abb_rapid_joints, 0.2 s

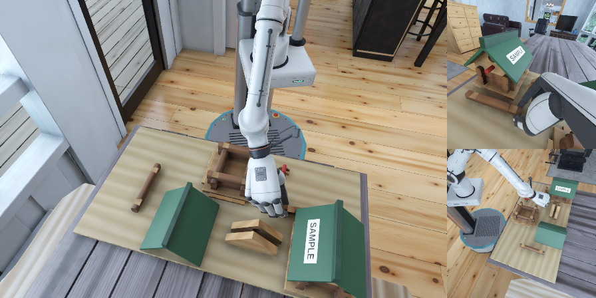R joints 18 40 100 -84 -24 114, 754 -83 38, 14 43 -89, 95 -32 -1, 6, tips 21 46 175, 22 85 177, 9 62 103, -14 57 91, -30 56 82. Torso joints 473. Base. Camera 1177 -322 872, -63 7 -77, 10 99 0
MoveAbsJ [18.0,39.7,100.1,-84.2,-24.3,113.9], vmax, fine, tool0;
g_MoveTo 6.2;
Set_thumb [21.5,46.1,175.4];
Set_index [22.4,85.0,176.9];
Set_middle [8.8,62.1,102.9];
Set_ring [-13.9,57.4,91.3];
Set_little [-30.3,56.2,82.3];
Set_torso [472.8];
Set_base [0.0,0.0,0.0];

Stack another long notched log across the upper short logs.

MoveAbsJ [18.0,39.1,101.2,-82.8,-24.3,112.4], vmax, fine, tool0;
g_MoveTo 0.0;
Set_thumb [22.5,59.8,172.6];
Set_index [24.4,73.2,174.1];
Set_middle [8.8,62.1,97.9];
Set_ring [-13.9,57.4,87.3];
Set_little [-29.3,57.2,78.3];
Set_base [0.1,0.0,0.0];
